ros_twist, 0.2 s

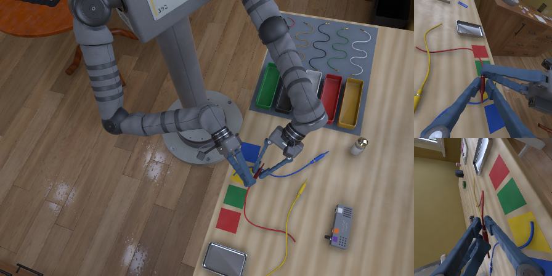R 659 -153 73, 89 -8 -44, -45 -14 -88, 8. L 655 -107 80, 0 -74 -68, -94 -23 24, 11. Camera 867 -335 1057, -39 15 -91, 60 79 -12

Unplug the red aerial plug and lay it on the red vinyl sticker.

right_twist: {linear: {x: 0.010, y: -0.034, z: 0.002}, angular: {x: 0.00, y: 0.00, z: 0.00}}
right_gripper: {position: 0.000}
left_twist: {linear: {x: -0.003, y: 0.001, z: -0.001}, angular: {x: 0.06, y: 0.03, z: 0.21}}
left_gripper: {position: 0.000}
